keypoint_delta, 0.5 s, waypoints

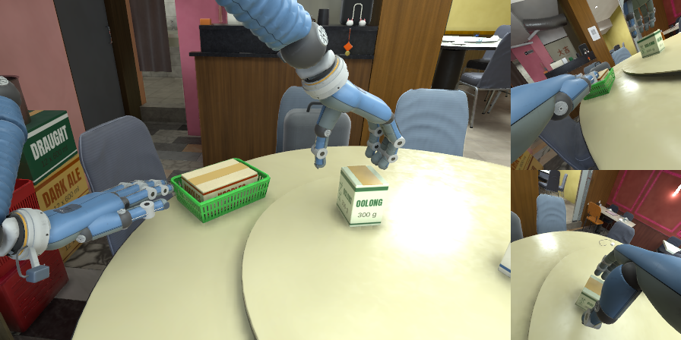R 225 315 715, 2 98 17, 98 -6 20, 111, tips 26 6 198, 37 143 200, 7 143 200, -22 144 194. L -283 498 593, 29 89 34, -38 43 -82, 46, tips 92 -165 119, 47 -229 154, 8 -245 162, -31 -231 155. Camera 515, 0 44 90, 100 0 0

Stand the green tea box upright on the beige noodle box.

R554500483493493515489508486t500500500i500500500m500500500r500500500 L501500500501498503497502496t499500500i500500501m500500500r500500500
